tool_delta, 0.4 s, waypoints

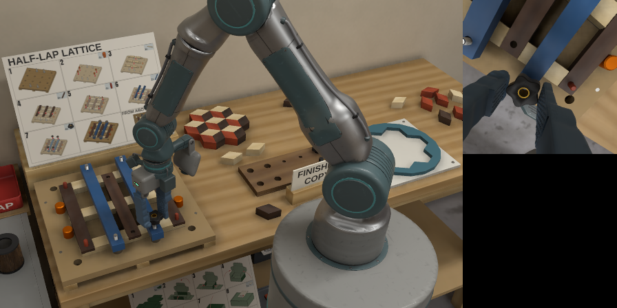R -146 964 1029, 0 100 0, 73 0 69, 39. Base. Camera 1077, 1 60 80, 100 -2 0

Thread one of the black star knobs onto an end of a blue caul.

R500502502501501499491 B500501500
